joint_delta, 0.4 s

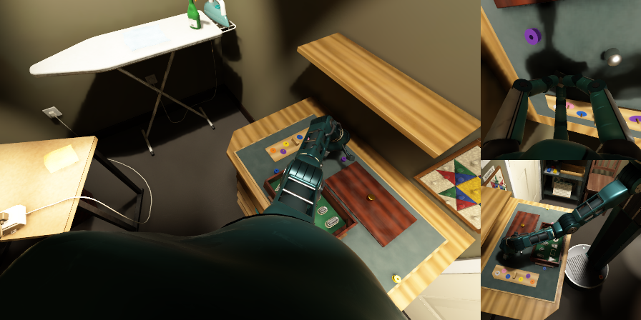R joints 3 46 38 -45 -57 -95, 701 -102 41, 29 -4 -96, -37 92 -15, 8, tips 0 -13 151, 11 6 151, -10 6 151. Torso joints 686. Base. Camera 91 29 765, 47 22 -86, 43 -90 0

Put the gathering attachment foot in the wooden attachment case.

R496483591522408490492t500503498i495497497m506497497 B500500500
